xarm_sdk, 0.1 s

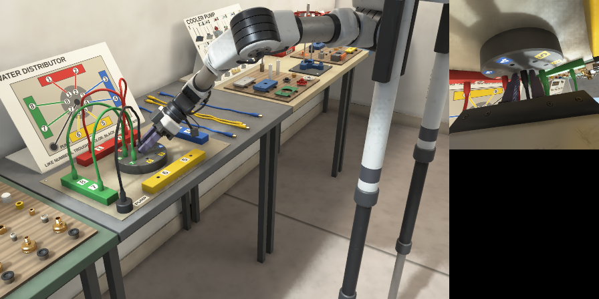R 679 439 51, 31 69 -65, -92 40 -1, 22. Base. Camera -303 1047 641, 64 -61 -47, -70 -72 -2
arm.set_servo_cartesian([679.3, 438.6, 51.5, -179.5, 49.1, -113.2])
arm.set_gripper_position(171)
base.move(0.0, 0.0, 0.0)

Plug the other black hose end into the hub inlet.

arm.set_servo_cartesian([678.9, 437.8, 52.7, -179.6, 49.1, -113.3])
arm.set_gripper_position(203)
base.move(0.1, 0.0, 0.0)
